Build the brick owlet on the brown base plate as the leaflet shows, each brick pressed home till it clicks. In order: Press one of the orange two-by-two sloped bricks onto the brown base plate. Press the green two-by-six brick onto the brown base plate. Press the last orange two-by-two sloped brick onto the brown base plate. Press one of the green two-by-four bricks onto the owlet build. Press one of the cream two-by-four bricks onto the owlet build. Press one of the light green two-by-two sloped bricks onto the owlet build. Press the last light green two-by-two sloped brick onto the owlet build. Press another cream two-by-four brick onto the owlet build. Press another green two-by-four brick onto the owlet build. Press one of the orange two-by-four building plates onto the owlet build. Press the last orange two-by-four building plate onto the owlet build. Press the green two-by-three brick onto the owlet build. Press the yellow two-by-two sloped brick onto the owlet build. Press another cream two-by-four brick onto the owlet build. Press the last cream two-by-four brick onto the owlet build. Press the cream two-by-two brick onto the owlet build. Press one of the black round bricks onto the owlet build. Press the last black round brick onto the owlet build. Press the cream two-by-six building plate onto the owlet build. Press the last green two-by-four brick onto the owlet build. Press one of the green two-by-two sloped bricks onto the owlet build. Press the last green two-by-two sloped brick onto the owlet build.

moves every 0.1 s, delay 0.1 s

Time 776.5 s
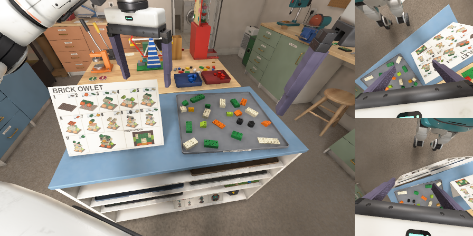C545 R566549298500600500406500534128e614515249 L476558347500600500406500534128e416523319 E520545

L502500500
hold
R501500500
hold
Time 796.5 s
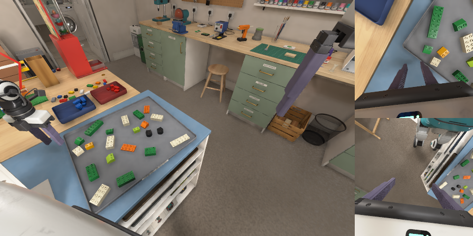C545 R567550297500600500406500534128e614516250 L369630343500600500600500493045e367536270 E520545

L533501542501512500500
L532502541500511500500
L530502539500511500500
L527503535501510500500
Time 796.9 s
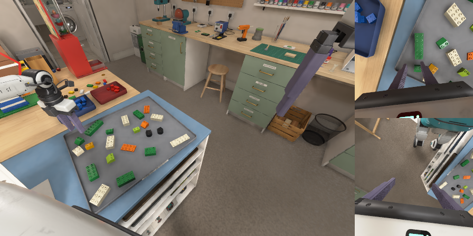C545 R567550297500600500406500534128e614516250 L382630359500600500597500477045e375545287 E520545

L521505526501507500500
L514506518501505500500
L507505509
L502503503500501501500
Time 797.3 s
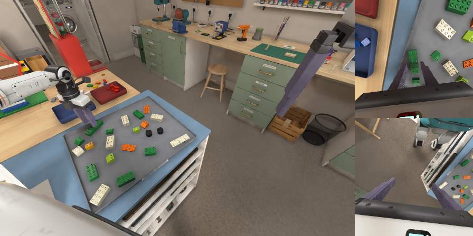C545 R567550297500600500406500534128e614516250 L392633371500600500594500465045e383550298 E520545

hold
L500501500
hold
hold
hold
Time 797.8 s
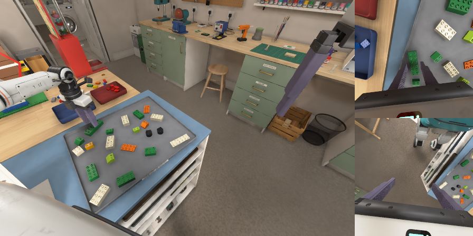C545 R567550297500600500406500534128e614516250 L392633372499600500594500465045e384550299 E520545

hold
L500505500
L500511500
L500515500e503502503
L500514500
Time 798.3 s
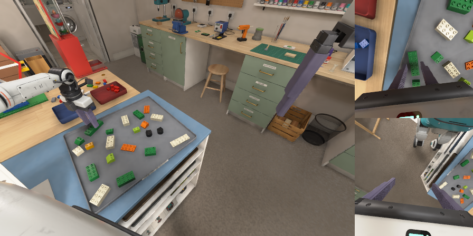C545 R567550297500600500406500534128e614516250 L392635372500600500594500465045e385551299 E520545

L500510501
L500506500
L500503500
hold
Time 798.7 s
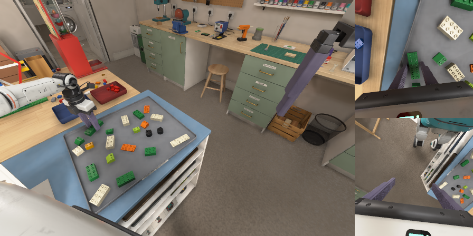C545 R567550297500600500406500534128e614516250 L392640372500600500594500465045e386552300 E520545

hold
L500500500500500500460
L500500500500500500460
L500500500500500500460
hold
L500500500500500500465
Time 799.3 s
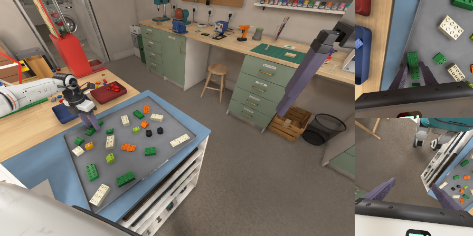C545 R567550297500600500406500534128e614516250 L392641372500600500594500465035e386552300 E520545

hold
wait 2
L500493500
L499486499
L495477494500501499500
